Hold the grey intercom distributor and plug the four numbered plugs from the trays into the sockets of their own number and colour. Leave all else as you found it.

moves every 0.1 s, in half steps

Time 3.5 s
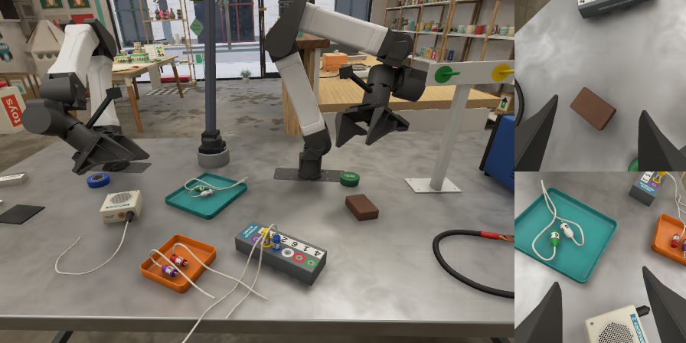C528 R430570396574564480500470404075 L551560393474574438445541572075

R500500500500500500460 L500500500500500500461
R500500497498498501460 L502498499501502494500
R504500495496492505460 L500496497503506483500
R511500480483478514476 L496496491508526473500
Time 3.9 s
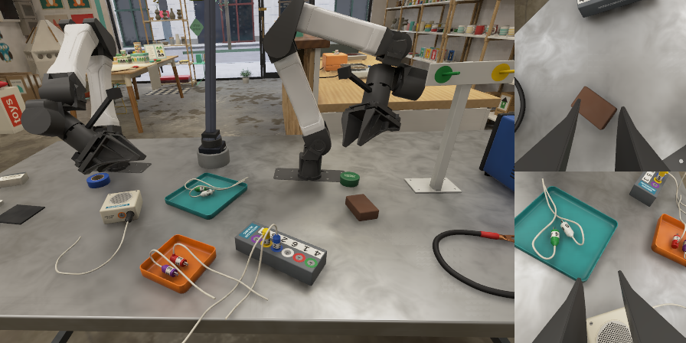C528 R430570396574565482503470405027 L550560393476576439448543574036

R519496465462458527500 L487496485513556466500
R531496446442438536500 L474496474516582457500
R540500432430424542500 L463492465514596444500
R552508417425414546500 L450492447510616427500
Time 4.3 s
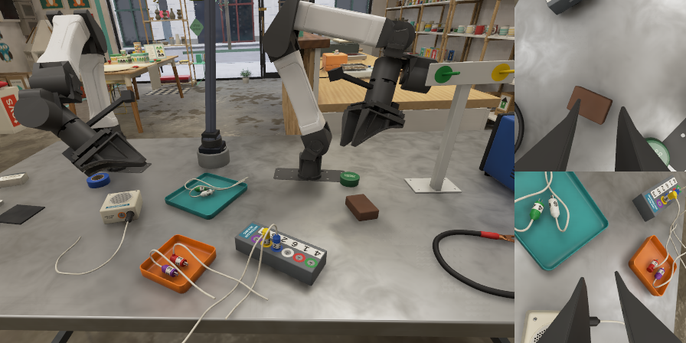C528 R435569387566573484543445428027 L548561393473583452469540586036

R488500518517520490500 L501496494496498501500
hold
L499494491493500500500
hold
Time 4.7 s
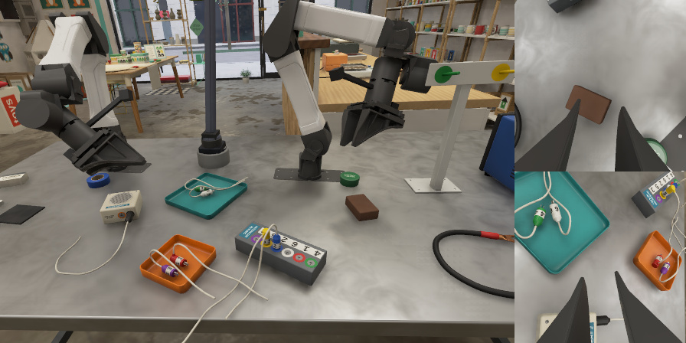C528 R433569390569571482528452417027 L548560393472583451466539585036

R496498505 L500496493
R499500506503500498500
R502500503501494502500 L496506498495502493500
R508502494491482509500 L493510500495502489500
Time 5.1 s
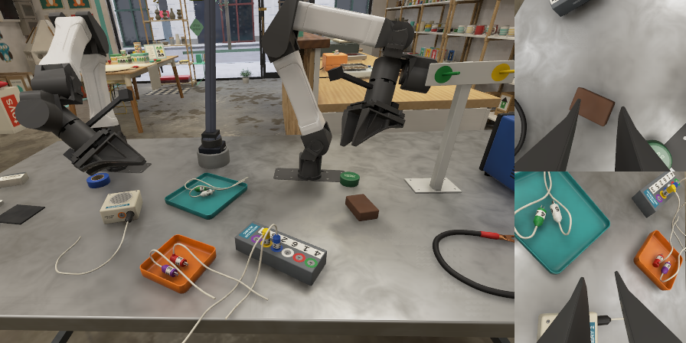C528 R433569390568571483530452418027 L548561393474582449467541585036

R517500476474462518500 L483520507496502483500
R530500452452442529500 L476526512496500481500
R541502430438424537500 L473534514497502478500
R551510413431414541500 L471536511499512474500
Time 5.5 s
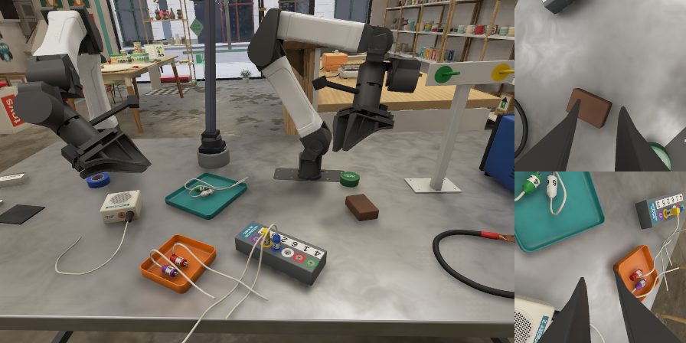C528 R438569382562577485562441449027 L544565395482583447473547584036

R560520398432408543500 L467536506501534467500
R567530394434404545500 L467530501504558458500
R569538390436402545500 L473520492504578446500
R569548393441402544500 L482514481503594439500
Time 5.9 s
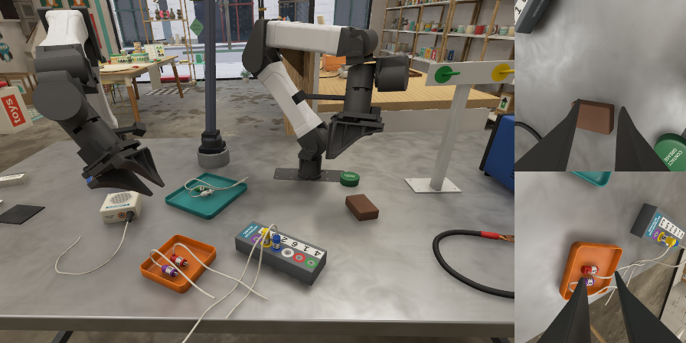C528 R449573363550585483587452516027 L539569394487587453514549586036

R566556399444400545500 L491512467504606433500
R558562412448402544500 L497506448501614426500
R545564436454412540500 L495498423492618420500
R534564454466430531500 L478488403484620418500
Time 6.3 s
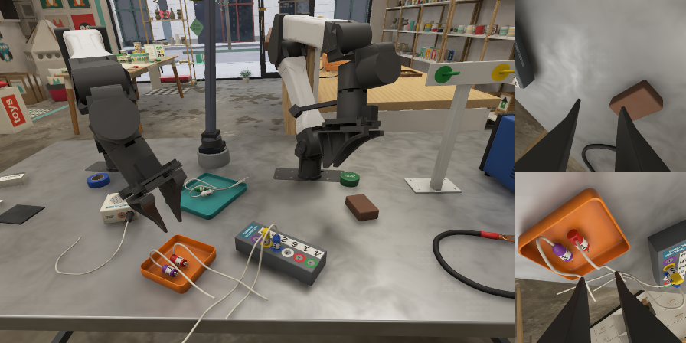C528 R458581348539590480570486570027 L537570385497591459581527553036

R520568473479452522500 L451476390475618420500
R513564484489470515500 L421464389467614425500
R509546489 L394452399461606434500
R506530491496492505500 L388450418463590448500
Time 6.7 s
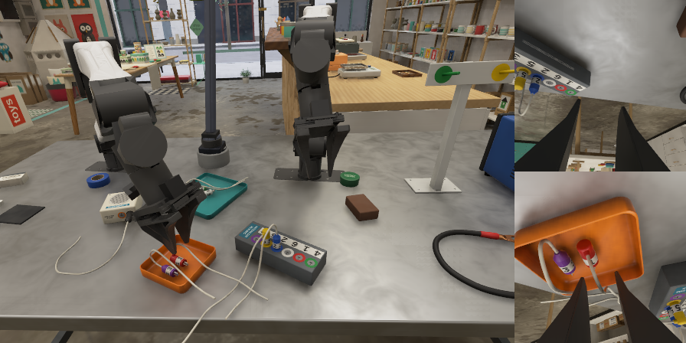C528 R460589346535591480557496582027 L524565367502582442599490490036

L410460446472562464500
L442474470483536480500
L471484486490518490500
L486490490
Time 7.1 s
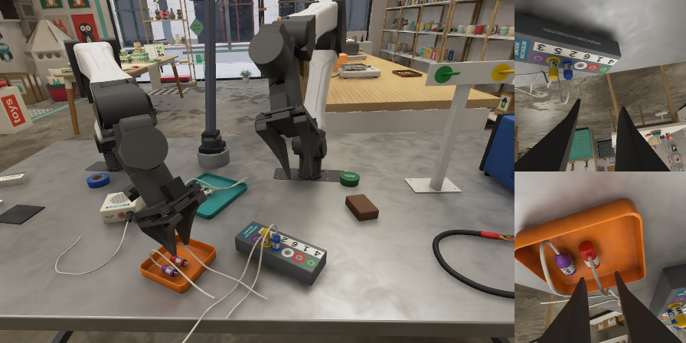C528 R460590346535592480557496582027 L514562363499576435593477471036

hold
hold
R505512497500498503495
R505510494501498504500
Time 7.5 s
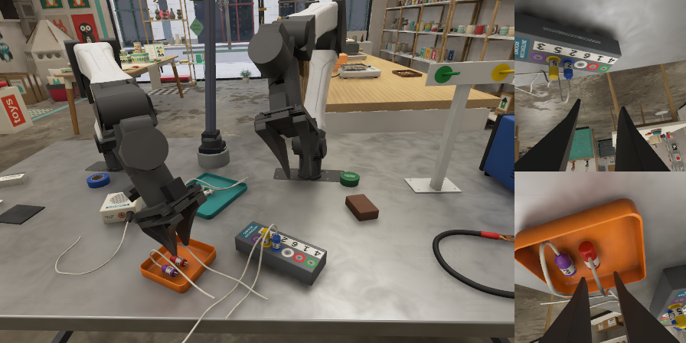C528 R460590346535592480557497582022 L514562363499576435593476471036

R506512488500496507500
R507516485500494510500
R507526490500494510500
R505532494
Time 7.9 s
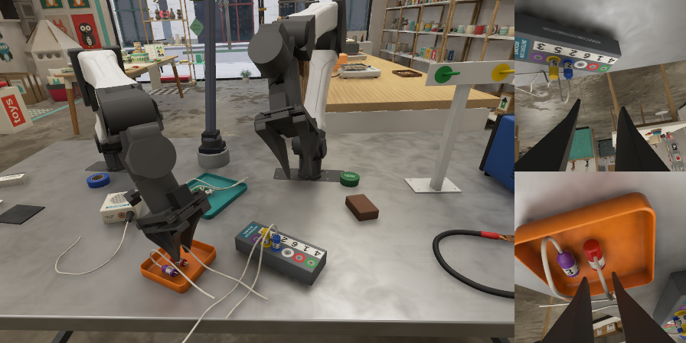C528 R461592344531593481555499584022 L514562363499576435593476471036

R503528498500498503500
R504514495496498501500
R503516498
hold
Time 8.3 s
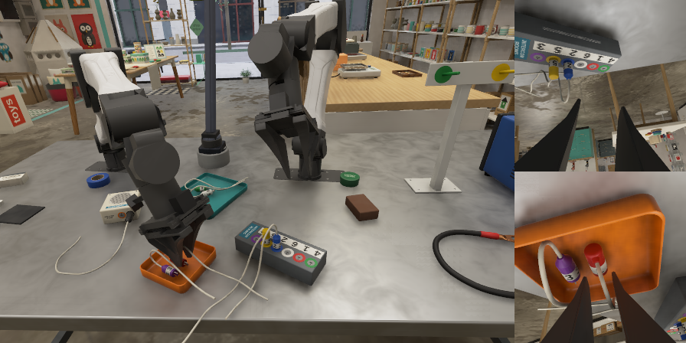C528 R462594343532593479555500584022 L514562363499576435593476471036

hold
R500506500
R500506500498498501478
hold
hold
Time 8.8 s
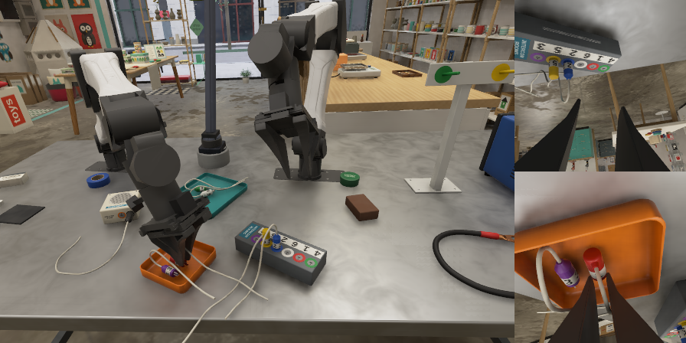C528 R462595343532593480554500584012 L514562363499576435593476471036

hold
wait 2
R500504500498500501510 L497492492497502500500
R500504500498500501508
hold
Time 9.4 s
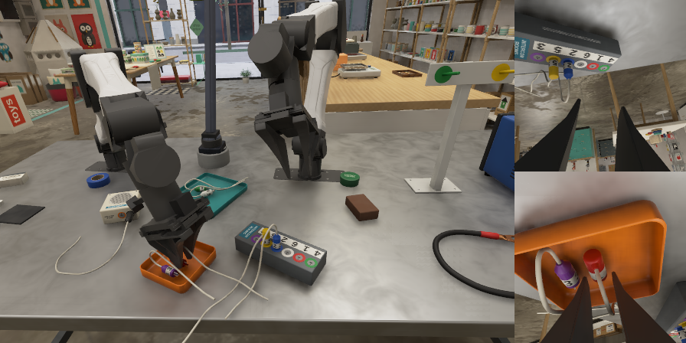C528 R462595343531593480555500584020 L514562363499576435593476471036

R500500500
R500502500
R500508503501498502500
R496512505502498503500
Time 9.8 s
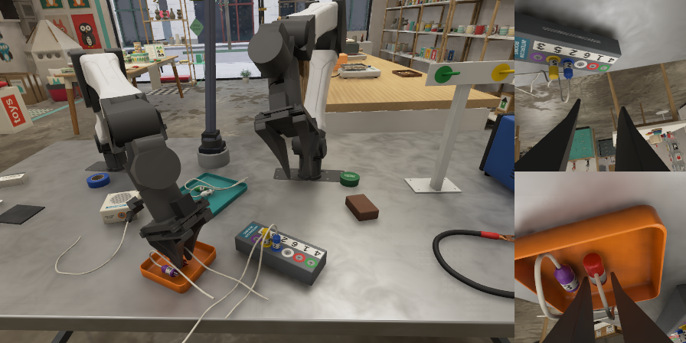C528 R461596343531593480554500584020 L514562363499576435593476471036

R496518508505498504500
R495522511506500505500
R495524511
R494524509
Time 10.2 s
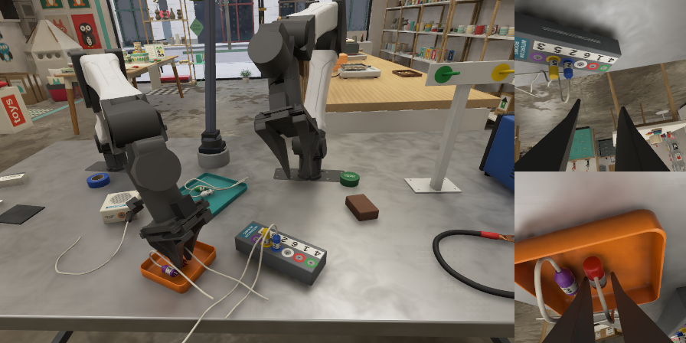C528 R461596344531593481554500584020 L514562363499576435593476471036

R496522508505500504480
hold
hold
hold
